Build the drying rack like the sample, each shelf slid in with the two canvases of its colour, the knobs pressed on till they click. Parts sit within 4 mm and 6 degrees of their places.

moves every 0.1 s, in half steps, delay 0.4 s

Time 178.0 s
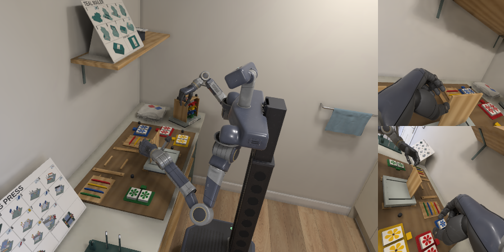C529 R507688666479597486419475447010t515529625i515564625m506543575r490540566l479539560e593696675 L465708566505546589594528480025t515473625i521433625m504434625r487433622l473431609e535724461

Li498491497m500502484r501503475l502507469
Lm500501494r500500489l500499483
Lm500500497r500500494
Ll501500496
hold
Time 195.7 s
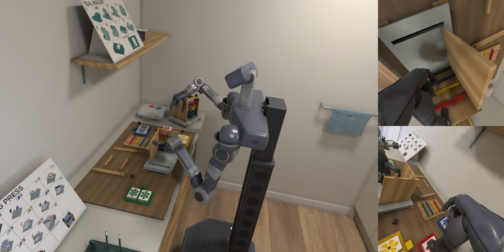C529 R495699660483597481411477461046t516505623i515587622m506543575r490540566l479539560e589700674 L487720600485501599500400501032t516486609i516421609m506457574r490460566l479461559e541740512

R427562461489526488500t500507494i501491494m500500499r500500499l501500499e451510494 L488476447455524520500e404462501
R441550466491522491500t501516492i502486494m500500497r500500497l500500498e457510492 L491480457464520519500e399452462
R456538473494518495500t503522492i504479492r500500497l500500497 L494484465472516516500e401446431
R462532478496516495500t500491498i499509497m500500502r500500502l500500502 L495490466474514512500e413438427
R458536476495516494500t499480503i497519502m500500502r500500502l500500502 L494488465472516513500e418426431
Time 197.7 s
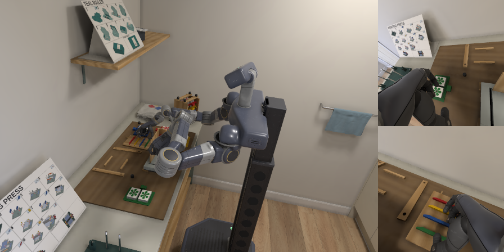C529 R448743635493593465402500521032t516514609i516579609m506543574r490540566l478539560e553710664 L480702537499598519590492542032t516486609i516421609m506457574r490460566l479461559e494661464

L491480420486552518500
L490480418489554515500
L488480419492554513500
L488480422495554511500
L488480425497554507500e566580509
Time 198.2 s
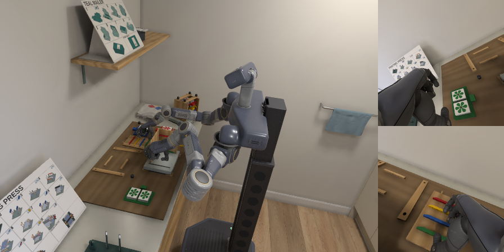C529 R448743634493593465402500521032t516514609i516579609m506543574r490540566l478539560e553710664 L476696513483598504598517493032t516486609i516421609m506457574r490460566l479461559e531667434

L488480425499556506500e508592524
L487484428501558502500e475572523
L490488435503554500500
L493488446502546499500
L496488461502534499500
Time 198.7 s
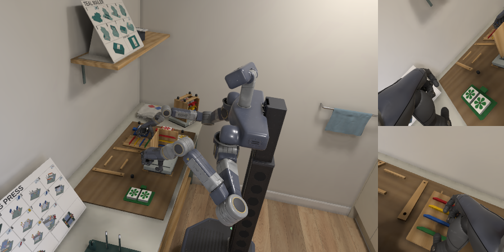C529 R448743634493593465402500521032t516514609i516579609m506543574r490540566l478539560e553710664 L473691494478597510583524450032t516486609i516421609m506457574r490460566l479461559e556685432

L497490475502524499500
L499496488500512500500
hold
hold
hold
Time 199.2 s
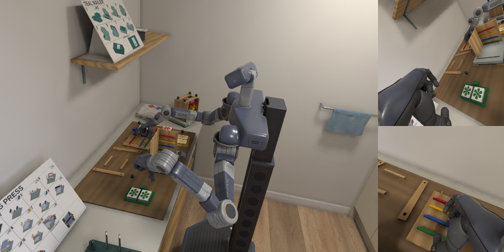C529 R447743634493593465402500521032t516514609i516579609m506543574r490540566l478539560e553710664 L470688480485596521556526422032t516486609i516421609m506457574r490460566l479461559e549693435

hold
hold
L502500503
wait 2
R503502500
R503524500
R504544502
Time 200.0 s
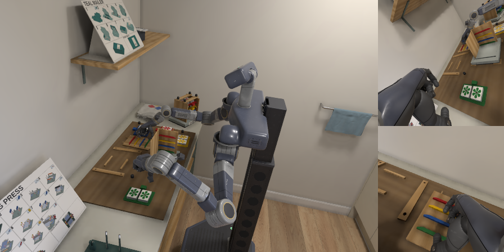C529 R447743634493593465402500521032t516514609i516579609m506543574r490540566l478539560e553710664 L470688479485597522554526420032t516486609i516421609m506457574r490460566l479461559e548693435

R503544500498500501500
R501532502
R503520500
R503512500
hold
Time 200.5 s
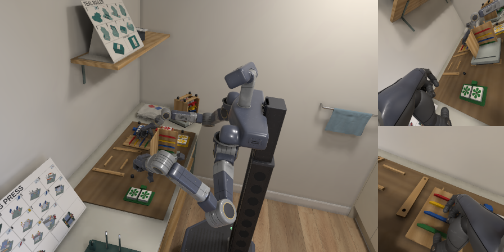C529 R448749635493593465402500521032t516514609i516579609m506543574r490540566l478539560e554712663 L470688479485597522554526420032t516486609i516421609m506457574r490460566l479461559e548693435

hold
Rt500503498i500496498
Rt501505498i501495499
hold
Rt500505500i500495500
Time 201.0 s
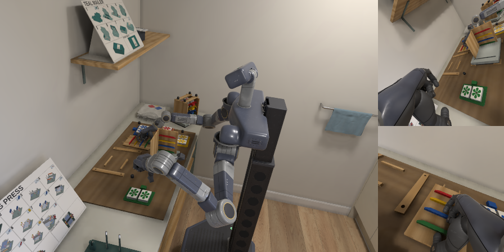C529 R448753635492593465402500521032t516515608i516579609m506543574r490540566l478539560e555714661 L470688479485597522554526420032t516486609i516421609m506457574r490460566l479461559e548693435

R502500499t500503500i501496499
Rt501512497i502488496m500500497r500500498l501500498
Rt501520494i503481492r500500497
Rt502522492i504479490m500500497l501500497
Rt502523492i504478490m500500497r500500497
Rm500500497r500500497l501500497
Rm500500497r500500497
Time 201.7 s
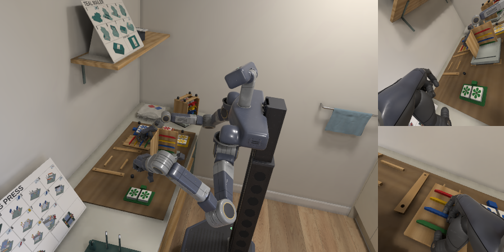C529 R448753635492593465402500521024t517519607i517574608m506543574r490540565l479539559e555714661 L470688479485597522554526420032t516486609i516421609m506457574r490460566l479461559e548693435

Rm500500497r500500497l500500498
Rm500500497r500500497l500500498
hold
R503498500m500500497r500501498l500501498
R503484500
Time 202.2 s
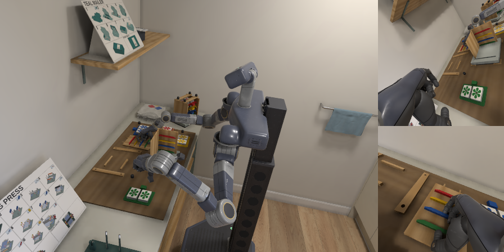C529 R448753635492593465402500521024t517520607i516574608m506544569r490540561l479539555e554714661 L470688479485597522554526420032t516486609i516421609m506457574r490460566l479461559e548693435

R501462502t502521492i504479491m500501498
R501432502t501517494i503483493m500501498r499501499l500501499e490472520
R503410500t500513496i502486495r499501498e484460526
R501396502t500512496i502487495m500501499l500501499e480454524
R501392502t500515495i502484494r500502499e476452522
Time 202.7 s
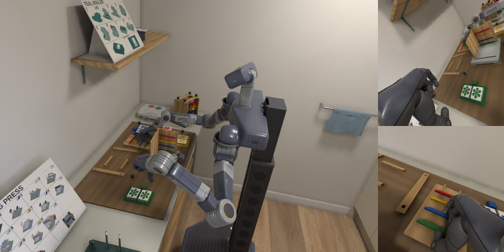C529 R448751634493593464402500521024t517520607i516574608m506544564r491541557l479540552e554714661 L470688479485597522554526420032t516486609i516421609m506457574r490460566l479461559e548693435

R501392502t501517494i503483492e475448520
R503392500t501520493i503481491e474444519
R503390500t501522492i504479490e472440516
R503390500t501523491i504478489e472438513
R502390499e471438508
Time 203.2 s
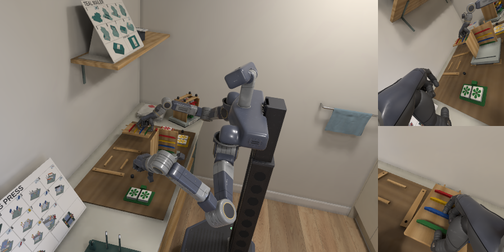C529 R448726635492593465402500521025t517520607i516574608m506545562r490542556l478542551e551704667 L470688479485597522554526420032t516486609i516421609m506457574r490460566l479461559e548693435

R501394502e471438504
R501400502e474438502
R503408500e477442499
R503426500e484452499
R503448500e488470497
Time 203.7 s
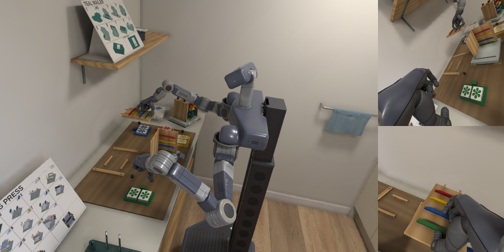C529 R448697635492593465402500521024t517520607i516574608m506545562r490543556l478542551e544688671 L470688479485597522554526420032t516486609i516421609m506457574r490460566l479461559e548693435

R503472500e493484497
hold
hold
hold
hold
